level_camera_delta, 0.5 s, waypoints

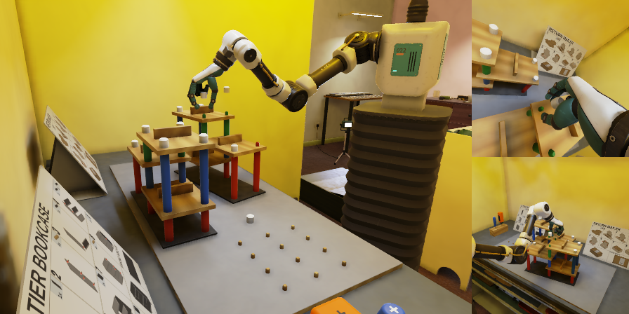R -106 148 1070, 0 100 0, -100 0 3, 30, tips 15 24 125, 24 69 126, 7 69 125, -10 40 66, -21 39 59. Base. Camera 450, 0 30 96, 100 -1 0

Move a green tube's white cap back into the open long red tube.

R500451501500500500501t500500500i500500500m499500501r500500500l500500500 B500500500
